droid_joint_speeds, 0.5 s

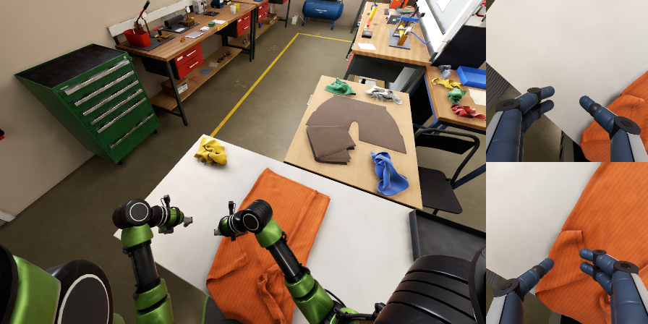R joints -38 -10 126 33 -87 122, 340 46 135, 15 7 -99, 16 -99 -5, 38, tips 0 -28 145, 12 27 146, -12 27 146. L joints 20 -17 136 42 -110 100, 357 251 150, 12 6 -99, 25 -97 -2, 37, tips 0 28 145, 12 -27 146, -12 -27 147. Torso joints 667. Base. Head 0 52. Camera 107 0 867, 62 0 -78, 0 -100 0

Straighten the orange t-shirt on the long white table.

[0.47, 0.21, -0.22, -0.06, -0.02, 0.15, 0.70, 0.000, 0.000, 0.000, 0.000, 0.000, 0.000, 0.000, 0.000, 0.000, -0.45, -0.15, -0.07, 0.03, 0.11, -0.14, 0.70, 0.000, 0.000, 0.000, 0.000, 0.000, 0.000, 0.000, 0.000, 0.000, 0.000, 0.000, 0.000, -0.002, 0.00, 0.00]
